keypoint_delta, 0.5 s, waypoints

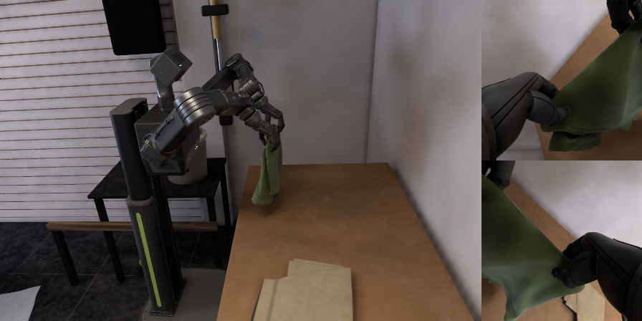R 61 558 1259, 0 100 0, 99 0 -14, 5, tips 15 35 102, 17 53 105, 3 52 104, -11 50 103, -23 49 92. L 94 557 1409, 0 100 0, -96 0 30, 1, tips 15 -37 102, 16 -52 106, 3 -50 105, -11 -45 102, -23 -45 92. Base. Camera 888, -3 43 90, 100 8 0

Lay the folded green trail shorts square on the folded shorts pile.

R500500500504499499494499501t501522488i500484494m500494497r501499500l500500500 L500500500504499499495499502t501481489i501517493m501508496r500501499l500499500 B500461500
